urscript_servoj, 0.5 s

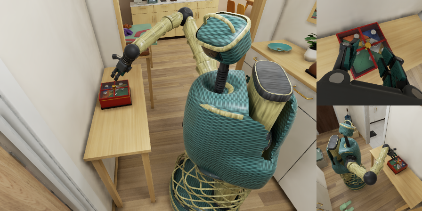R joints 142 45 57 126 83 72 89, 680 -171 223, 63 -11 -77, -18 -98 -1, 56. Torso joints 443. Base. Camera 104 673 775, 26 -72 -65, -95 -30 -5
servoj([2.4870, 0.7881, 0.9974, 2.2072, 1.4409, 1.2563, 1.5466])
rq_move(127)
set_torso([0.443])
set_base([0.000, 0.000, 0.0000])

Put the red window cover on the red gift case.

servoj([2.5115, 0.7903, 1.0077, 2.2351, 1.4687, 1.2752, 1.5600])
set_base([0.000, 0.000, -0.0003])
